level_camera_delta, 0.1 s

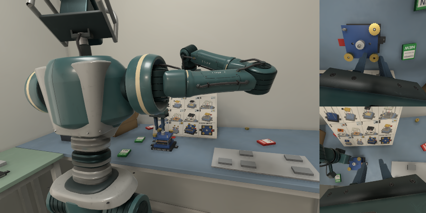R 144 113 832, 6 88 47, 99 1 -15, 36. L -26 324 929, 0 100 -2, -83 1 55, 33. Base. Camera 419, -2 20 98, 100 8 0

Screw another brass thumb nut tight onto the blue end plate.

R500500500 L500500500501445501499 B500500500
